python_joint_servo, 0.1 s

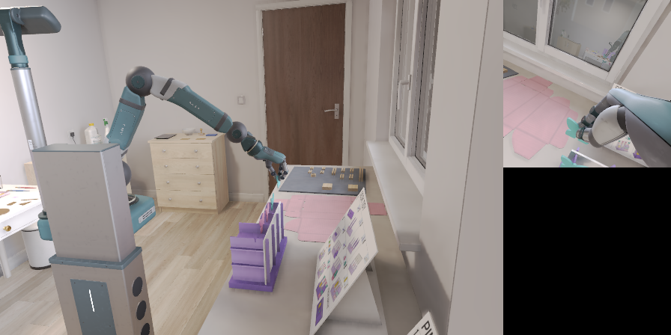R joints 73 17 111 7 29, 264 -552 272, 33 -9 -94, -9 -99 6, 0, tips 15 37 124, 21 50 125, 4 52 124. Torso joints 649. Base. Camera -969 -753 669, 93 23 -28, 22 -97 -5
arm.servo_j([1.266, 0.303, 1.934, 0.123, 0.504])
arm.gripper.move(0.000)
arm.move_thumb(0.015, 0.037, 0.124)
arm.move_index(0.021, 0.050, 0.125)
arm.move_middle(0.004, 0.052, 0.124)
torso.move(0.649)
base.move(0.000, 0.000, 0.000)

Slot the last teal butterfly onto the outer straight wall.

arm.move_thumb(0.017, 0.051, 0.119)
arm.move_index(0.020, 0.047, 0.124)
arm.move_middle(0.004, 0.049, 0.123)
base.move(-0.055, 0.000, -0.004)
